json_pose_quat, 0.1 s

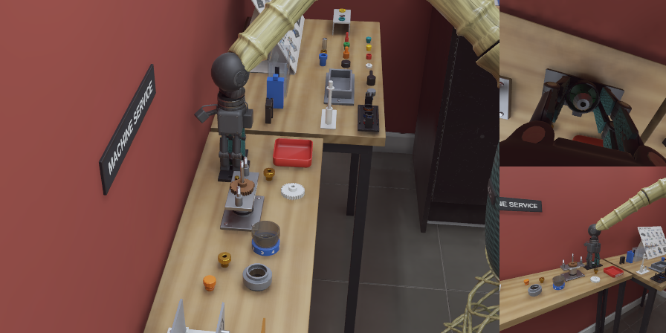R 760 -217 27, 0 -1 -100, -5 -100 1, 54. Camera 585 1256 1002, 8 -83 -56, -100 -9 -1
{"arm": {"position": [0.760, -0.217, 0.027], "rotation": [0.007, 1.000, -0.025, -0.002], "gripper": 0.054}}

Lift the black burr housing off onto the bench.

{"arm": {"position": [0.761, -0.218, 0.027], "rotation": [0.006, 1.000, -0.025, -0.001], "gripper": 0.067}}
